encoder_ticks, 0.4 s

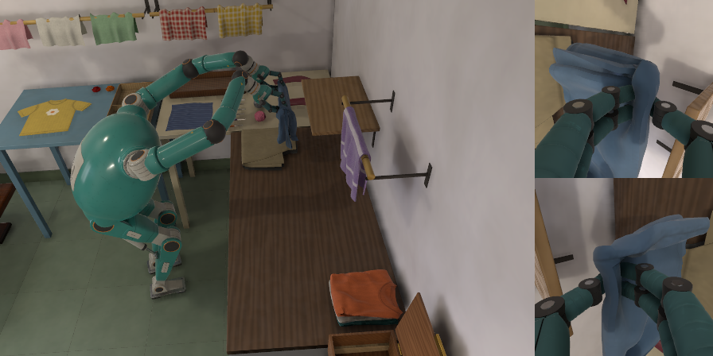R joints 142 47 -80 72 67 -86 -113, 728 -97 1070, 70 -16 -69, -68 13 -72, 4, tips 0 -20 145, 12 1 145, -12 0 146. L joints 136 47 -72 62 -103 69 36, 772 73 1069, 69 -18 -70, 69 -13 72, 4, tips 0 27 144, 12 6 144, -12 6 144. Torso joints 318. Base. Camera 219 -1709 2170, 19 72 -67, 95 -30 -5
3660,2580,1143,2868,2814,1071,757,4,0,-20,145,12,1,145,-12,0,146,3594,2588,1230,2751,875,2839,2457,4,0,27,144,12,6,144,-12,6,144,318,0,0,2048

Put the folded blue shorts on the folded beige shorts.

3616,2588,1135,2903,2782,1099,792,0,0,0,136,12,-13,138,-12,-16,137,3553,2590,1219,2780,847,2799,2486,0,0,9,138,12,16,138,-12,14,138,318,0,0,2048
